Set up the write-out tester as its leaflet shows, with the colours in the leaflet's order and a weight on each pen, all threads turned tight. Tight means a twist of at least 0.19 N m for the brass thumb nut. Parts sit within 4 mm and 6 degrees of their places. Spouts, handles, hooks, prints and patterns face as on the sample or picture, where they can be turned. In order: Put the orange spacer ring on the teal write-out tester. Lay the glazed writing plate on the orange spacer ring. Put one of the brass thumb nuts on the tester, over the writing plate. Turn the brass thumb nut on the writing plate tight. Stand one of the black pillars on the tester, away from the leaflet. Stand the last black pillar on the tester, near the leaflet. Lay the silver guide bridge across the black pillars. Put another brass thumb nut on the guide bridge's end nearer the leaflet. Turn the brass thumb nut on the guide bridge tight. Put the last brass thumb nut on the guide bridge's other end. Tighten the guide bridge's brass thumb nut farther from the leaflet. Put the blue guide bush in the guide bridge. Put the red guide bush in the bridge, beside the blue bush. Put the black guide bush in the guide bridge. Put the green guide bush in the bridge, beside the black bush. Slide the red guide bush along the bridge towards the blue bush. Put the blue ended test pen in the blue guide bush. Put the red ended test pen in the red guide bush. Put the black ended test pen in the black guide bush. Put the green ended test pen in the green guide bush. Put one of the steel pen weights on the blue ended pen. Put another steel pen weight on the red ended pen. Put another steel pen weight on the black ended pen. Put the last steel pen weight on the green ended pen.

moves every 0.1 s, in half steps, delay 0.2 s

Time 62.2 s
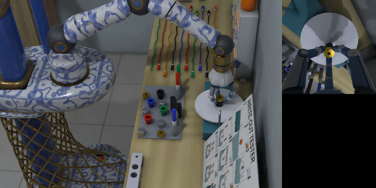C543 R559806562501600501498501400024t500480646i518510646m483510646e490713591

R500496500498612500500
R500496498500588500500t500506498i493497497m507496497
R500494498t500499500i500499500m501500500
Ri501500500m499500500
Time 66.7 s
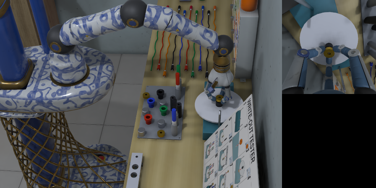C543 R559806561501600500452500588025t500480646i518510646m483510646e485710568

R500498500500612500500t500509496i489494495m512493494
R500498500500612500500t500511495i488494494
R500498500500612500500m513492493
R500498500500614500500
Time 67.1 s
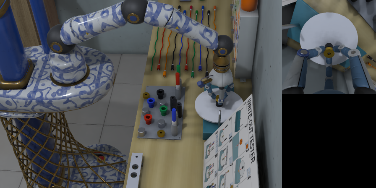C543 R559806561501600500523500597025t500480646i518510646m483511646e486710574

R500498500500614500500
R500498500500614500500
R500498500500614500500
R500498500500612500500
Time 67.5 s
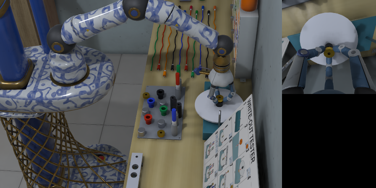C543 R559806561501600500588499548025t500480646i518510646m483510646e487710579

R500498500500612500500
R500498500500612500500
R500498500500614500500
R500498500500614500500
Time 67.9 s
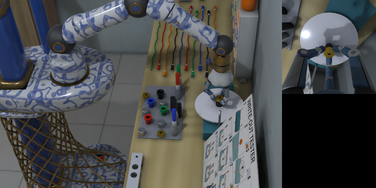C543 R559806561501600500595499467025t500480646i518510646m483510646e488711584

R500498500500614500500e504508530
R500496498500612500500
R500496498500612500500
R500498498500612500500
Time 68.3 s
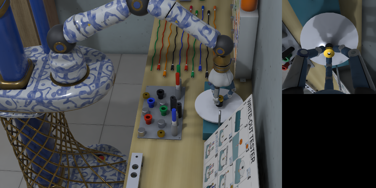C543 R559806562501600500539500408025t500480646i518510646m483510646e490713589

R500496498500614500500
R500496500498614500500
R500496498498612500500
R500496498500586498500t500506498i494497497m506496497
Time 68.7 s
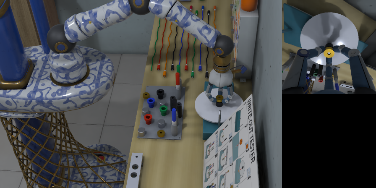C543 R559806562501600501457501410025t500480646i518510646m483510646e491715594

R500494498500542498500t500501500i500499500m501500500
R500492498500508500500t500499500i501500500m499500500
R500494500500496500500t500499500i502501500m499500500
R498496500500472500500t500498499m499501499
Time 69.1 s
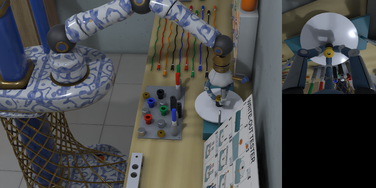C543 R559806561501600500419501441027t500479647i519510646m481511647e491715596

R498500500500432500500t500498499i503502500m499501499
R500500500500404500500t500497499
R500500500500394500500m498501500e497494486
R500500500500392500500t500498500i501501500
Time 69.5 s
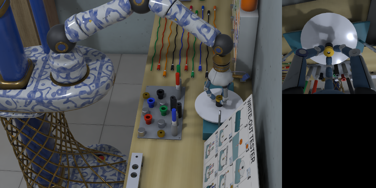C543 R559805561501600500443501418032t500476646i521511646m479512646e490714593

R498500500500394500500
R500498498500394500500t500499501
R500500500500394500500i501501501
R500500502500394500500m499501500
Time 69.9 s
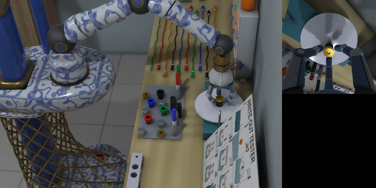C543 R559805561501600500519500402035t500474646i522512646m478513646e489712589

R498500500500392500500
R500498500500392500500
R500498500500394500500
R500500500500394500500
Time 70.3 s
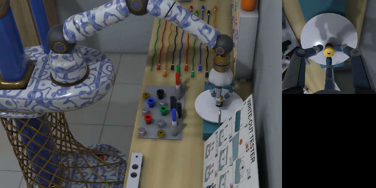C543 R559805561501600500583499445037t500473647i523513647m477513646e488710585

R500500500500394500500
R500500500500394500500
R500500500500394500500
R500500500500418500500t500506500i495497500m503498501
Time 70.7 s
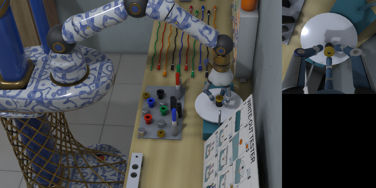C543 R559805561501600500598499520038t500473647i523513647m477513646e487709579

R500502500500460500500
R498504500t500506499i495497499m504498500
R498502500500502500500t500506500i495497500m505497500
R500500500t500501500i499500500m505497500
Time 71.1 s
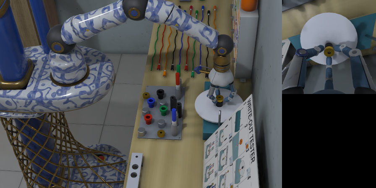C543 R559806561501600500578499563030t500478647i520511647m479512647e487709577

Rt500501499i498499499m502499499
Rt500505497i492495496m506496496
Rt500510496i488493494m510494494
Rt500509497i489494495m509494496
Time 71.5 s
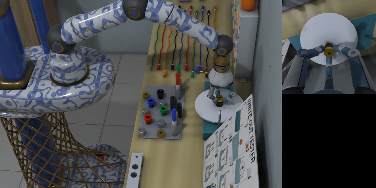C543 R559806561501600500578499562026t500479647i519511647m482511647e487709577

R500500500500524500500t500508497
R500500500500566500500
R500500500500594500500
R500500500500604500500e506502529
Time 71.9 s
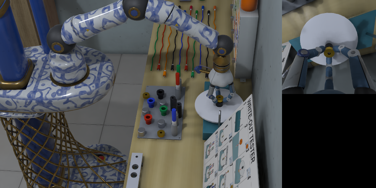C543 R559806561501600500590499543025t500480646i518510647m482511646e487710578

R500500500500606500500t500510496i488493494m511493495
R500500500500606500500t500511495i486492493m512493494
R500500500500582500500m513492493
R500500500500540500500m512492494
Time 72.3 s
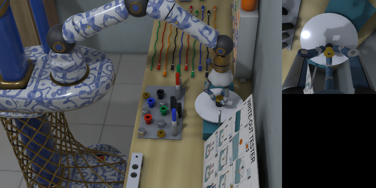C543 R559806561501600500595499468025t500480646i518510646m483511646e488710584

hold
hold
R500498500500502500500t500513494i483492491m514490492
R500498500500516500500t500517492i478489488m519487489
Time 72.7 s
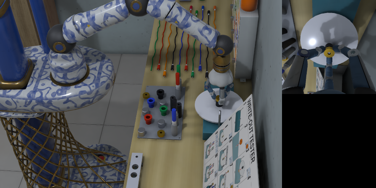C543 R559806561501600500588499452024t500480646i518509646m483511646e488711585

R500500500500530500500t500517491i477489487m519486488
R500498500500536500500
R500498500500538500500t500517491i477489487
R500498500500538500500
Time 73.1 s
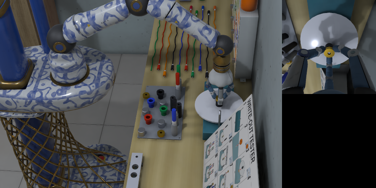C543 R559806561501600500578500437024t500481646i518509646m483511646e489711586

R500498498500538500500
R500498498500538500500
R500498498500538500500i475493487m518485488
R502498500498538500500
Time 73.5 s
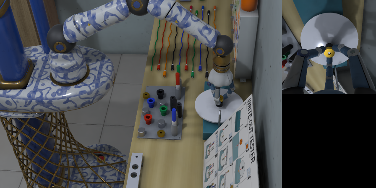C543 R559806561501600501557500418024t500481646i520507646m484512646e489711587

R502498500498538500500i474494487m516483489
R500498500500538500500
R500498498500538500500
R500498498500540500500t501517492i473494487
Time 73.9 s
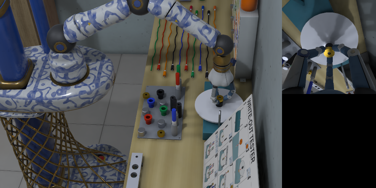C543 R559806562501600500532500405023t500481646i519507646m485512646e489712589

R500498500500538500500
R500498498500528500500i473495486m514481488
R500498498500518500500
R500498498500516498500t501517491i473497486m514480488
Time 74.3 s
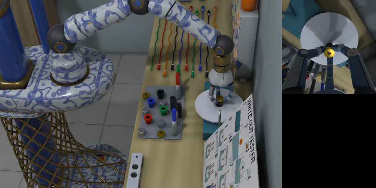C543 R559806562500600500508500400023t500481646i519507646m485513646e490713590

R500500500500496500500
Rt501517492i472498487m513479489
hold
R498498498500502500500
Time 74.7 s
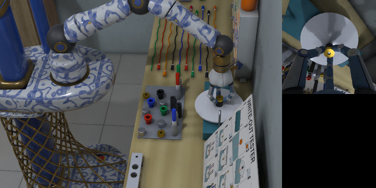C543 R559806562501600500508500400023t500481646i518507646m484512646e490713590

Rt501517492m514479488
R498498498500506500500
R500498498500520500500
R500496498498532500500t501517492i472498487m513478488
R498496498498536498500t501517492
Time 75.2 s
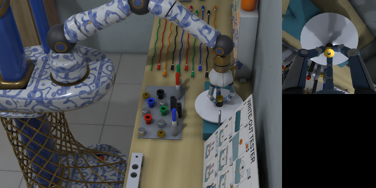C543 R559806562501600501503501400023t500481646i518507646m484512646e490713590

R498498498500538498500t501518491i472499486
R500498498500538500500t501518491m513477487
R500498498500534500500t501518491m512477488
R500498498500524500500t501517491i472500486
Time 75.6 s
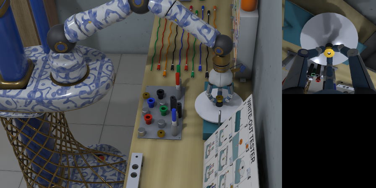C543 R559806562501600500477500403023t500481646i518507646m484512646e490713592

R498496498500502500500t501517491m512476487
R498498498500460500500t501518491
R498498498500436500500t501518491
R498496498500456500500t501518492m513478488
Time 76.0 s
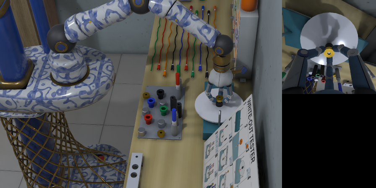C543 R559806561501600500481500402023t500480646i517509646m483510646e490713592

Rt501518491i476496487m516481487
Rt501518491i478494488m518482487
Rt501518491i479494489m518483487
R498498500500500500500t501518491i479493488
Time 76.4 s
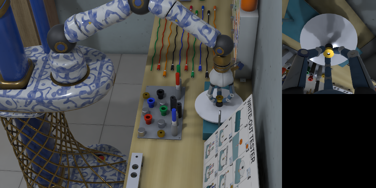C543 R560806561501600500501500400023t500480646i513512645m480507646e490712590

hold
Rt501518491i480492489m519484487
hold
R500498500500500500500
Rt501518491i481491489m520485487
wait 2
R498498500t501516493i484492492m518487490
R496498499t500507497i493497497m508494496
R494498499500502500500t500499500i500501500m499500500
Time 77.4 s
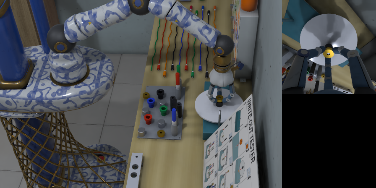C543 R560806561501600500502500400023t500480646i514511645m480508646e490713590

Rt500499500i500501500
R496498499t500499500i500501499m498500500
Rt500498500i500501499m498501500
Rt500496500i503502499m496502500
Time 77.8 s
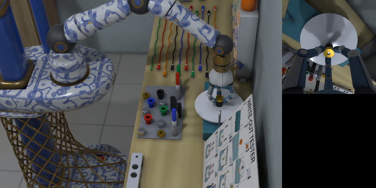C543 R560806561502600500501500400027t500478647i517512647m479508646e490712590

Rt500494500i506503500m497504500
Ri506502500m498504500
Rt500498500
Ri502500501m500502500
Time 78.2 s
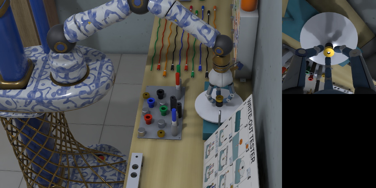C543 R559806561501600500501500400037t500473647i521514646m476511646e489712590

hold
hold
Ri500499500
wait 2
R500486500
R498472500500496502500t500502500i498499500m502499500
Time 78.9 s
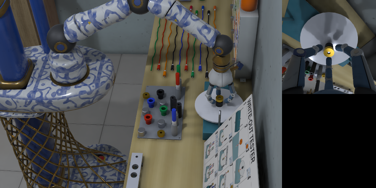C543 R559806561501600500501500400040t500472647i524514647m476514647e489712590

R483468506500486502500t500504499i495497499m505498499
R465472507500476500500t500501500i499499500m502499500
R448478513500468500500
R436488516500464500500
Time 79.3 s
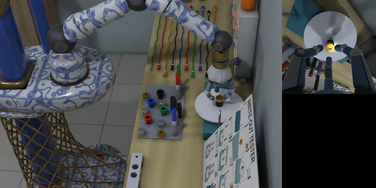C543 R556800562501600500510500401034t500475646i521512646m479512646e486706591

R432496516500464502500
R432500516498464502500
R432504516498462502500
R430506517500462502500
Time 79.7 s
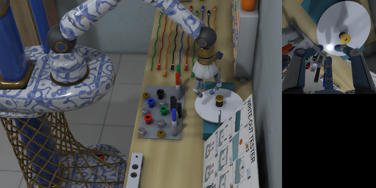C543 R542799565501600500536499407035t500474647i522513647m478513646e478694593

R430506517500464502500
R432506514500464502500
R434510516500464502500
R435512514500466500500
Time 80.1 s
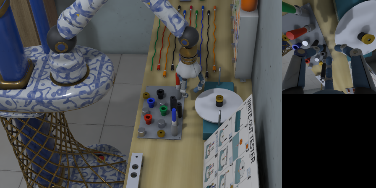C543 R527800569501600500561499421035t500474647i522513647m478512646e469685593

R450518513500472500500
R465522509500478502500
R482522504500488502500
R494516499
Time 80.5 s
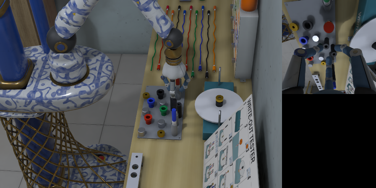C543 R516804572501600500577499436035t500474647i522513647m478512646e465681592

R498510500
R500506502
hold
hold
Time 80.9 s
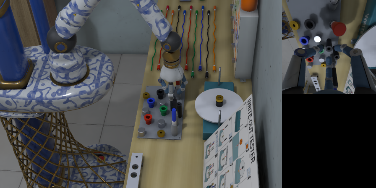C543 R515807572501600500577499437035t500474647i522513647m478512646e466682592

hold
R500502498
R500506498
R500510500
R500510500500498500500
R500510500
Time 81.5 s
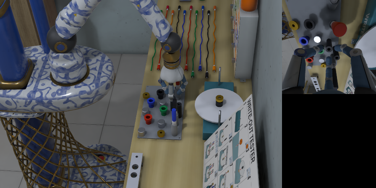C543 R515808571501600500577499437035t500474647i522513647m478512646e467683591

R500508500
R500508500
R500510498
R500510498
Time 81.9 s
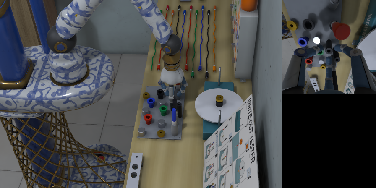C543 R515810572501600500578499437035t500474647i522513647m478512646e468684591

R500510500
R500510500
R500510500
R500508500
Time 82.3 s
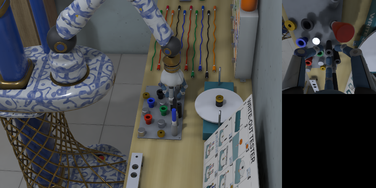C543 R515812571501600500578499437035t500474647i522513647m478512646e470685590

R498508502
R498508500
R500504500
hold
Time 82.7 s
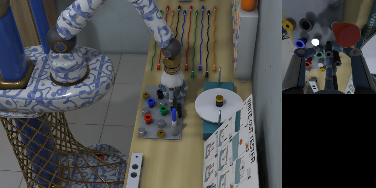C543 R515814572501600500578499437035t500474647i522513647m478512646e471686590

Rt500503500i497499500m502499500
Rt500505500i495498500m504498500
Rt500505500
Rt500505500i495497500m504498500
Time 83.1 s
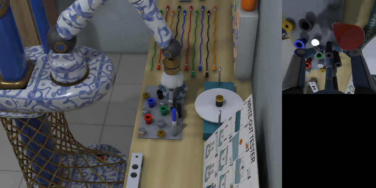C543 R515815571501600500578499437033t500475647i521512647m479512646e471686590

Rt500505500i496497500m504498500
Rt500505500i496497500m504498500
Rt500505500i495497500m504498500
Rt500501499i499499499m501499499
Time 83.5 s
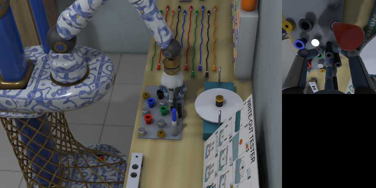C543 R515815571501600500578499437021t500482647i516509647m484510647e471686590

Rt500505497i492496496m507495496
Rt500511494i486492491m514492492
Rt500514493i482490489m517490490
hold
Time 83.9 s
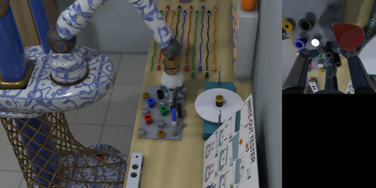C543 R515815571501600500578499437018t500483646i514508647m485509646e471686590

hold
hold
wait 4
R502486502500494500500
R507472503500486500500
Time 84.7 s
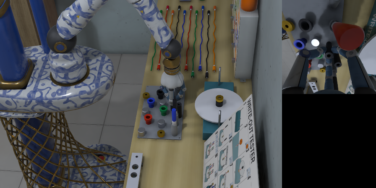C543 R515815571501600500578499437016t500484646i514508646m486508646e471686590

R518462508500476500500
R530460514500468500500
R538462516500464500500
R540464516500462500500
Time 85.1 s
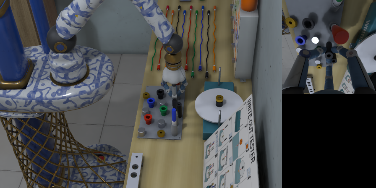C543 R519807573501600500587499451016t500484646i514508646m486508646e468684591

R540464516500460500500
R541466518502460500500
R541468518502462500500
R543468518500462500500
